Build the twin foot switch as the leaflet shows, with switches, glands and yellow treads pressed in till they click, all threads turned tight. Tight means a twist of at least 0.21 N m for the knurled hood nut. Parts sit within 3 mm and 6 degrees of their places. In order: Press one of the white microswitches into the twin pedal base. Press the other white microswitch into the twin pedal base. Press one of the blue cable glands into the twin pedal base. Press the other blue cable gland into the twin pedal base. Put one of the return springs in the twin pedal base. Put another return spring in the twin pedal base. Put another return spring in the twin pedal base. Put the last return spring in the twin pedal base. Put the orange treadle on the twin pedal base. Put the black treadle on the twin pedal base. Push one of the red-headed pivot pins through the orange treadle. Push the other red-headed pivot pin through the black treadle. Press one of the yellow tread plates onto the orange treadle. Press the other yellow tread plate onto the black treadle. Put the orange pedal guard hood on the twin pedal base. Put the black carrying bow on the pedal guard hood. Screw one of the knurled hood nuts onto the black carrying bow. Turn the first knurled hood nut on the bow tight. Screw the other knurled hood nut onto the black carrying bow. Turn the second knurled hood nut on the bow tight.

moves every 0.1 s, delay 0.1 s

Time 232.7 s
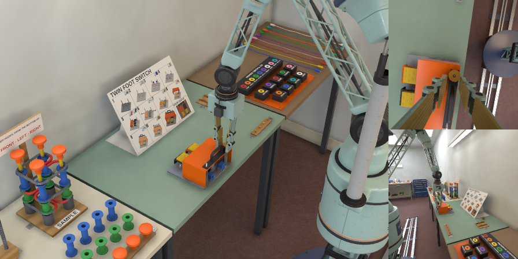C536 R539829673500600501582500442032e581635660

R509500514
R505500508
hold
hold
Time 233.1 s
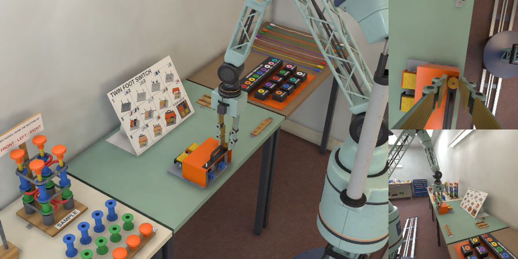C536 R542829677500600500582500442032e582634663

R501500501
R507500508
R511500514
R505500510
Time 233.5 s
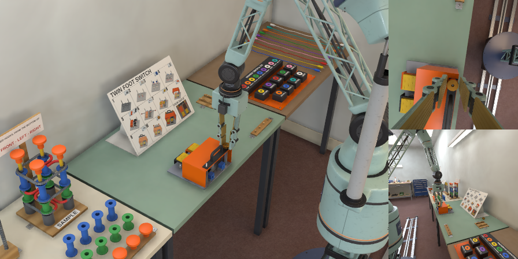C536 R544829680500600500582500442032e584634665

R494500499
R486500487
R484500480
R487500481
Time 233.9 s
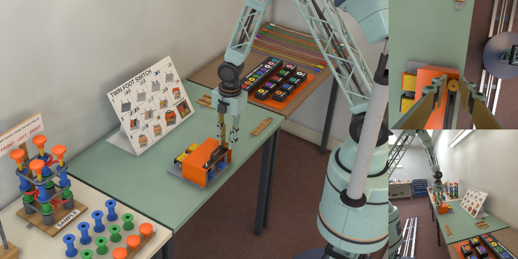C536 R541829676501600500582500442033e582635662

R495500487
R506500500
R513500512
R515500520
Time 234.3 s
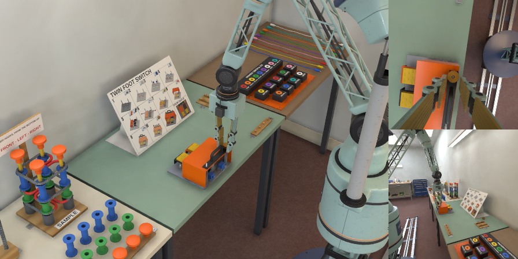C536 R541829674500600501582500442033e581635660

R514500520
R505500512
R494500501
R486500487
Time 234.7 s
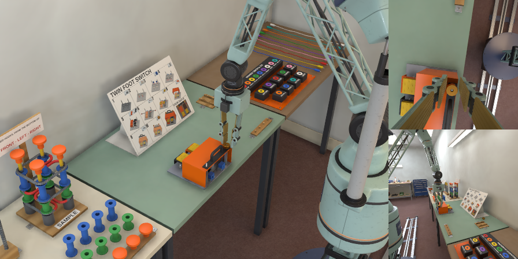C536 R543829681499600499582500442033e584634665

R484500479
R486500480
R495500487
R506500501
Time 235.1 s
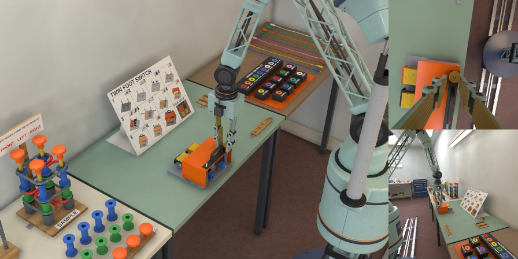C536 R539829673501600501582500442032e581635659

R514500512
R516500520
R514500521
R505500512
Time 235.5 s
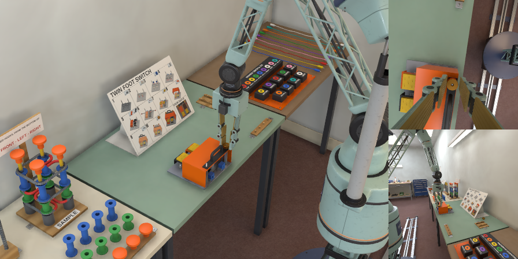C536 R544829680499600500582500442032e584634665

R494500500
R486500487
R484500480
R487500480
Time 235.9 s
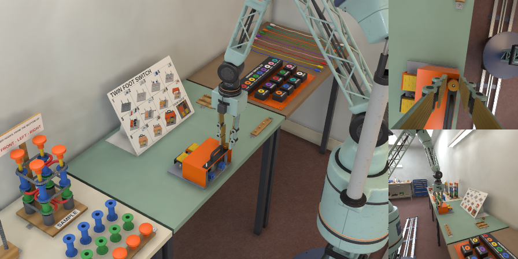C536 R541829678500600500582500442033e583635664

R495500487
R506500501
R513500512
R516500520
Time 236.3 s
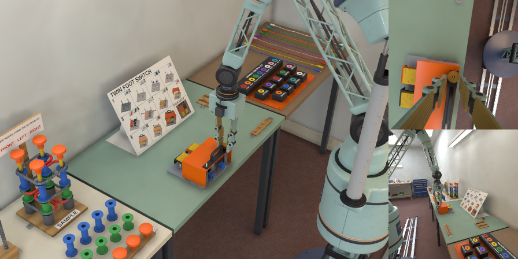C536 R541829675500600501582500442032e581635660

R514500521
R505500512
R493500500
R486500487
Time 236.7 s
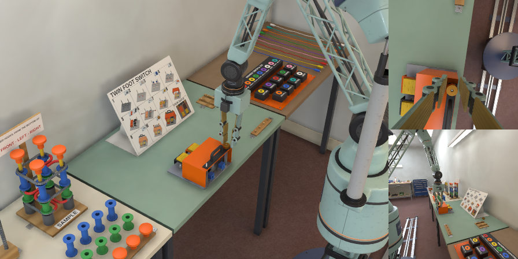C536 R543829680499600499582500442033e584634665

R484500480
R487500480
R494500487
R504500501
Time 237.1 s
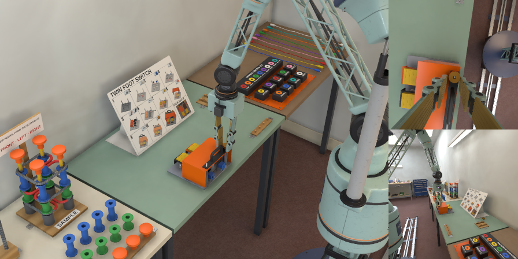C536 R539829673501600501582500442032e581635660

R510500513
R508500513
hold
hold
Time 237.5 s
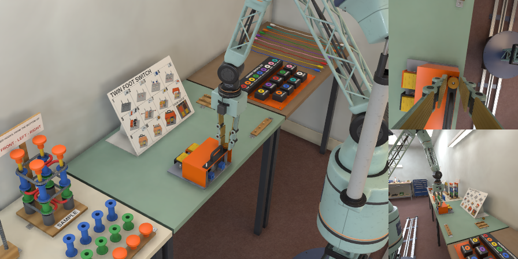C536 R542829677500600500582500442032e582634663

R500500500501500500468
R500500500
hold
R500500500
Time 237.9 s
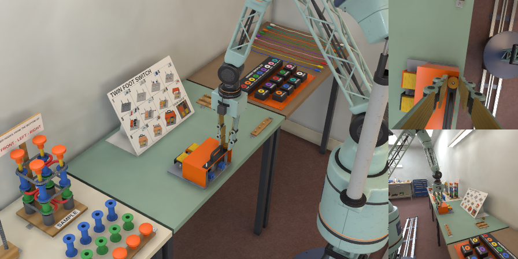C536 R542829677500600500581501442029e582634662

hold
hold
R500500500500502500500
R500500500500516500500
R500500500500532500500
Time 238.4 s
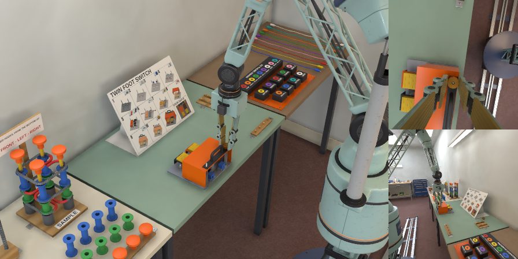C536 R542829677500600501579501439028e582634662

R500500500499528500500
R500500500499513500500
hold
hold
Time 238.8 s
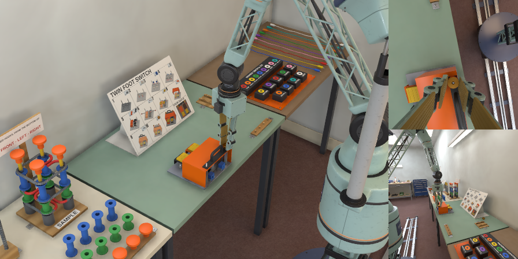C536 R542829677500600500557500418028e582634663

R500500500501517500500
R500500500501534500500
R500500500500534500500
R500500500499517500500
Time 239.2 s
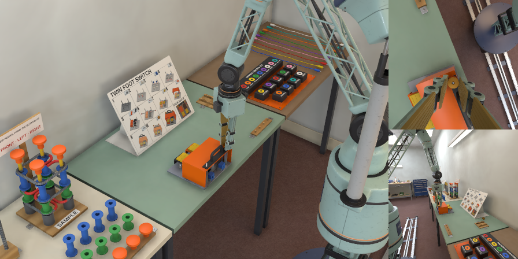C536 R542829677500600501529501404027e582634662

R500500500500505500500
hold
hold
hold
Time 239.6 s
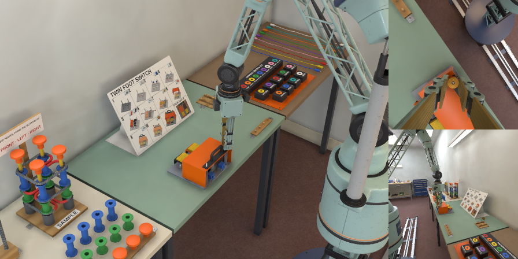C536 R542829677500600500521500402027e582634663

R500500500500483500510
R500500500500466500505
R500500500500458500500
R500500500500458500500
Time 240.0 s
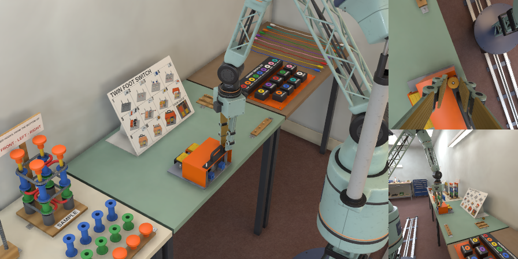C536 R542829677500600500558500418032e582634663

R502500503500464500500
R508500510500479500500
R511500514500493500500
R503499508
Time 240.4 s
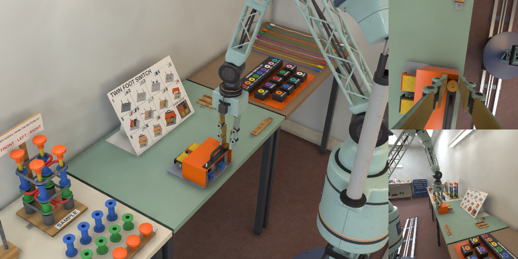C536 R544829681500600500582500443032e584634665

R492500497
R485500485
R484500479
R487500480
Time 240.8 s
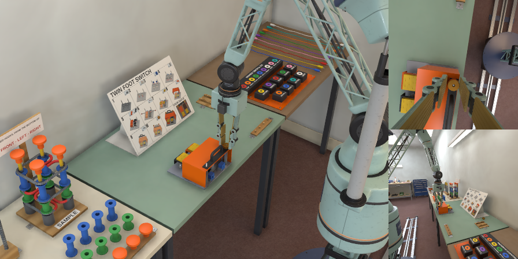C536 R540829676501600500582500443032e582635662

R496500489
R508500503
R514500514
R516500521
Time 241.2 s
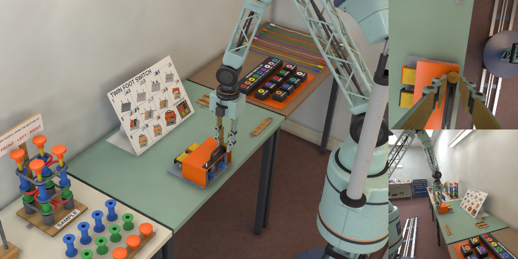C536 R541829676499600500582501443032e582634662

R513500519
R503500510
R492500498
R485500485
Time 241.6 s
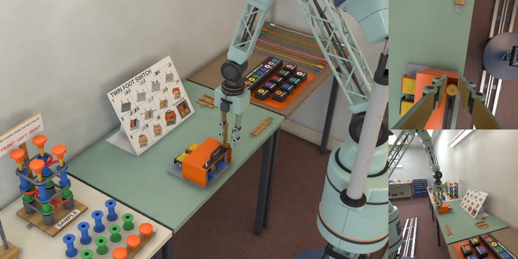C536 R543829680500600499582500442032e584634665

R484500479
R488501480
R496500490
R506500505
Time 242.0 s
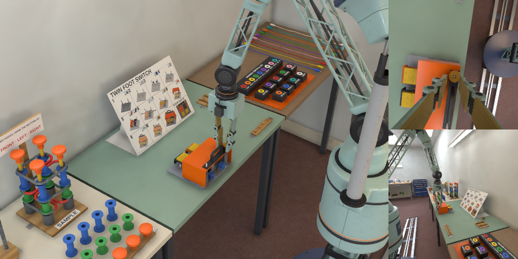C536 R539829673500600501582500442032e581635660

R510500514
R507500511
R502500503
hold
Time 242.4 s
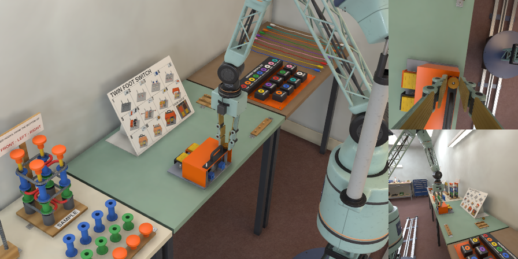C536 R542829677500600500582500442032e583634663

R500500500501500499468
hold
R500500500500500500500
hold
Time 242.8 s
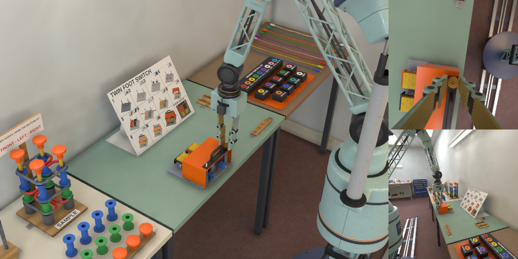C536 R542829677500600500582500442028e582634662

hold
hold
R500500500500505500500
R500500500500521500500
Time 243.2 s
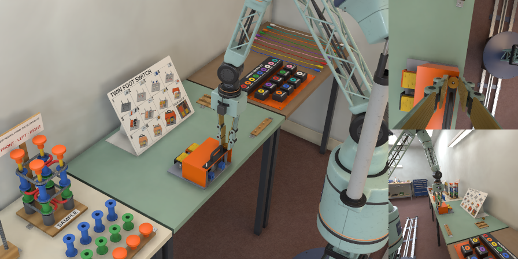C536 R542829677500600500582500442027e582634663

R500500500500534500500
R500500500500527500500
hold
hold
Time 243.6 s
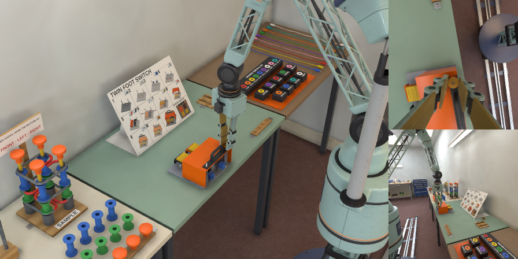C536 R542829677500600500559500419027e582634663

hold
R500500500500502500510
R500500500500502500508
hold
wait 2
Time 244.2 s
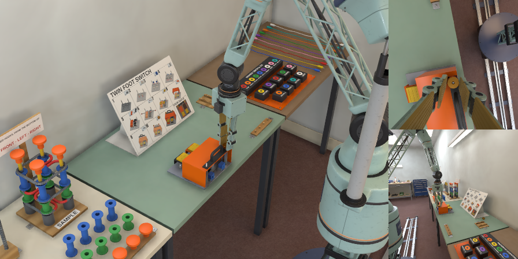C536 R542829677500600500558500419038e582634663

R500500500500501500500
hold
hold
R500490501
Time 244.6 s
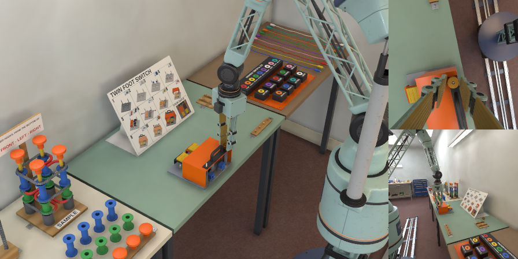C536 R542829677500600500557500418035e582634663

R499478502
R498465506500499500500
R496459511499497500508
R494455519499496500500
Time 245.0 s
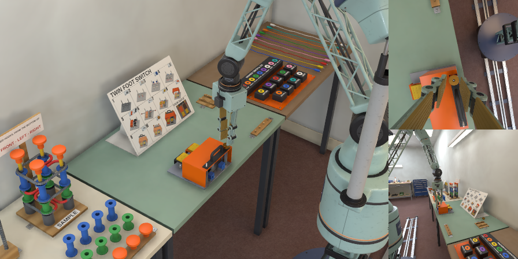C536 R541818679500600500558500419035e594627660

R491454526499495500500
R488459533498493499500
R486463538498492499500
R484469542498491500500
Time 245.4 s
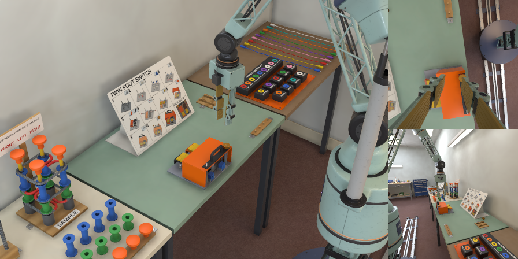C536 R537799690500600497565498424043e605623662

R484472545499491500500
R483477547499491500500
R482481549499490501500
R482485551499489501500
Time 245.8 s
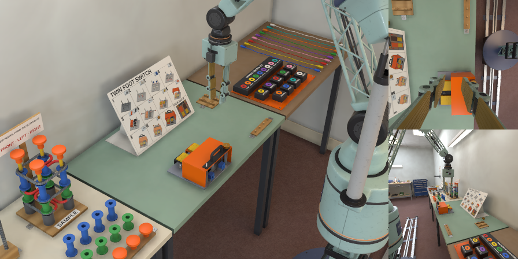C536 R530788709500600493574496433043e605625671

R482488552499489501500
R481492552499490501500
R481495553499490502500
R481498553499489502500
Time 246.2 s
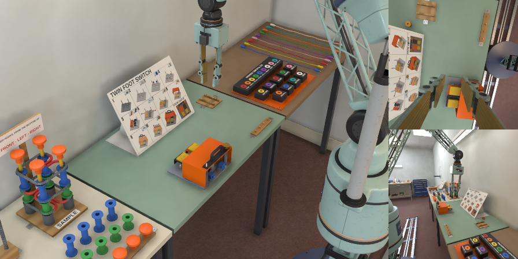C536 R522782731500599489584494446043e599631684

R481501554499489502500
R481505553499489502500
R481508552499489503500
R481511552499489503500
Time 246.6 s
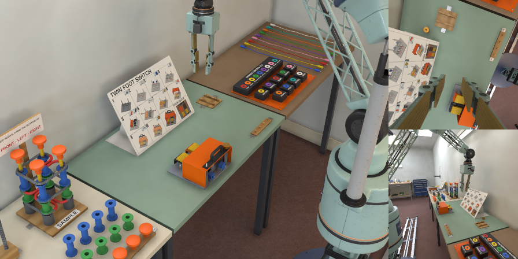C536 R515782753500599485592494461043e591643699

R481515553499490503500
R481519551500490503500
R482523550500490503500
R483528547500491503500
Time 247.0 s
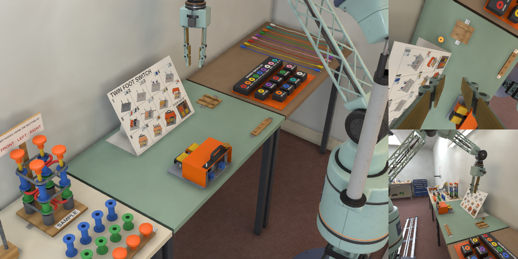C536 R507788774500598482597496475043e582659716

R485533544499492503500
R487539539500492503500
R488544534500493503500
R490551524501495503500
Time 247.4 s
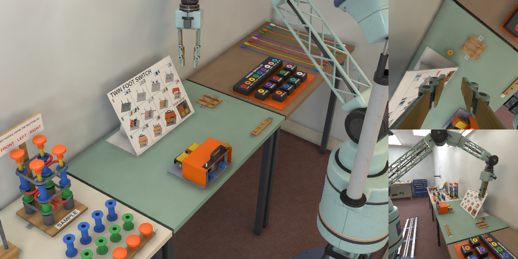C536 R501802792500598479599498488043e575679731

R493555517
R497556508502499502500
R498556504
R500551500
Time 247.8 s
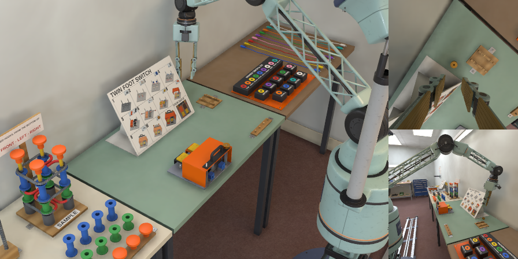C536 R498822798499598478600499491043e571689737

R500546499
R500537500
R500530500
R500521500
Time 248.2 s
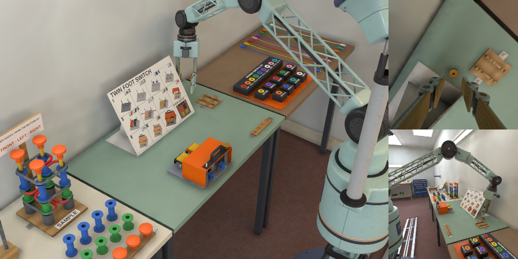C536 R498841798499598479600500491043e568698741

R500514500
R500507500
R500502499500500500500
hold
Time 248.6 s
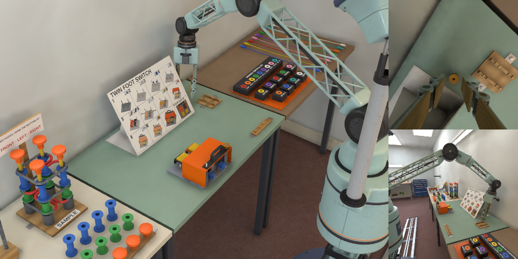C536 R498848798498598479600500491043e567702742

R500500500
hold
R500502500500497500500
R500505500500494500500
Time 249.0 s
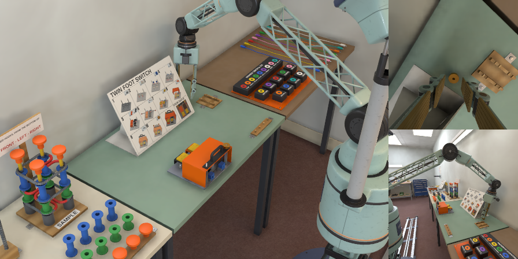C536 R498847798498598479600500492043e567702742

R500507500500493500500
R500506500500493500500
R499508500500495500500
R499510500500497500500
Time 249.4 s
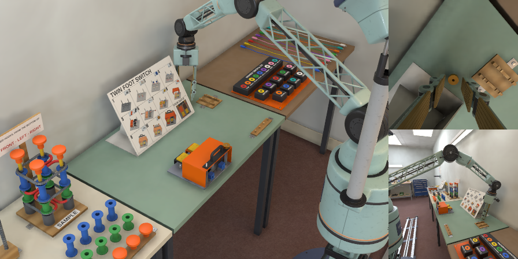C536 R498850798500598479600500502043e565705742

R500510500
R500507500
R500503500
hold
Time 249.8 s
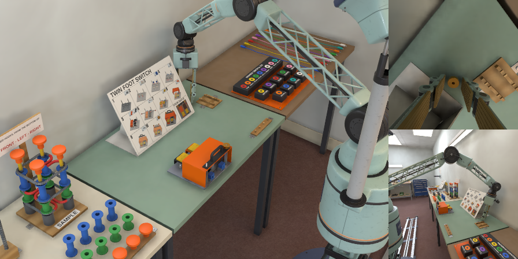C536 R498854798501598479600500504043e565707743

R500499500501500500460
R500500500501500500460
R500500500500500500460
R500500500500500500460
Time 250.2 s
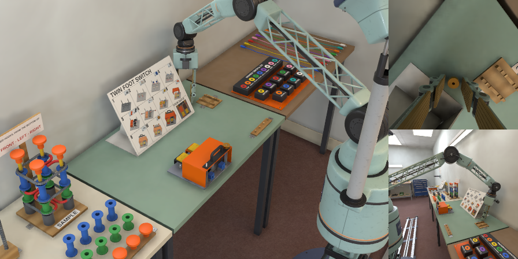C536 R498854798501598480600500504039e564706742

hold
hold
hold
hold
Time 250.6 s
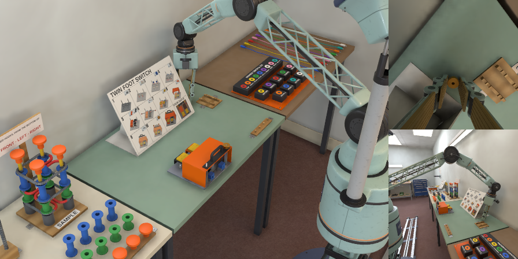C536 R498854798501598480600500504028e564706742

R500490500
R500478500
R500463500
R500455500
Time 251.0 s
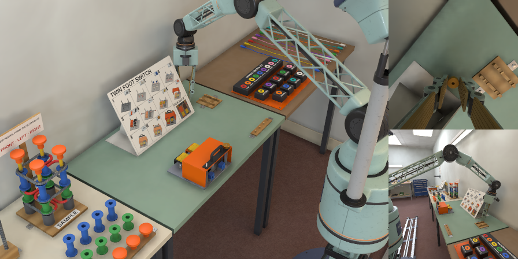C536 R498847798500598480600500503028e565703741

R500447500
R501445499
R501445496499497500500
R501446492499494500500
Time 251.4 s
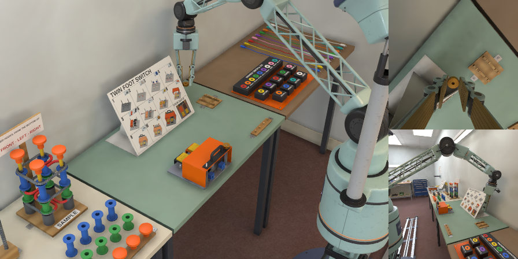C536 R498822797500598480600501505028e571688735

R502449484500490501500
R504453476501486502500
R505459471501483503500
R504465470501481503500
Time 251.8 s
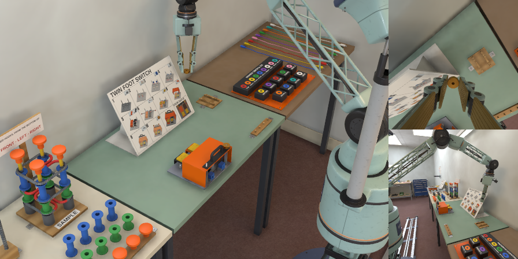C536 R500802788499599483597505524028e576672725

R504473470501481502500
R504477470501481502500
R504480469501481502500
R504482469501481502500
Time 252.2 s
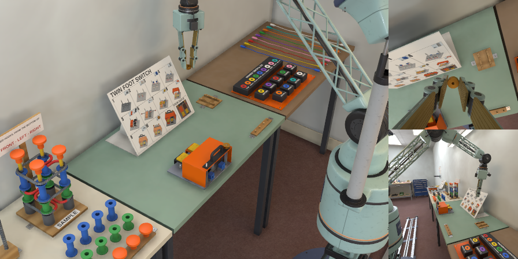C536 R501793777499599486588507547028e579661716

R505484470502481502500
R505486470502481502500
R505487469501481502500
R505488469501481502500
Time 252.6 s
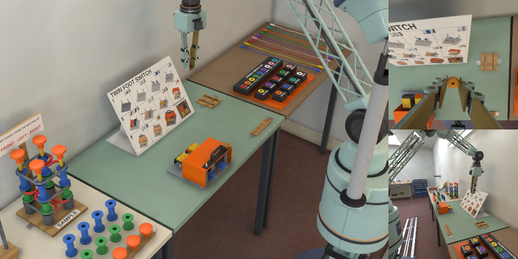C536 R504786762499599490568508573028e585648702

R504489470501482501500
R504490470502482501500
R504491470502481501500
R505492470502481501500
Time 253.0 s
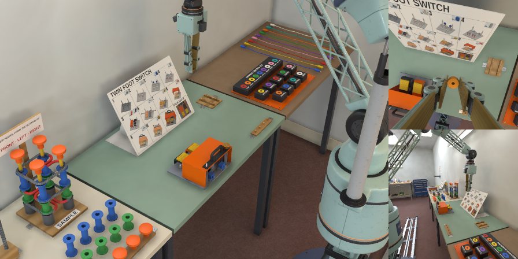C536 R505782749499600493545506589028e589640692

R505493470501481501500
R504494470501481501500
R504495470501481501500
R504496470502482500500
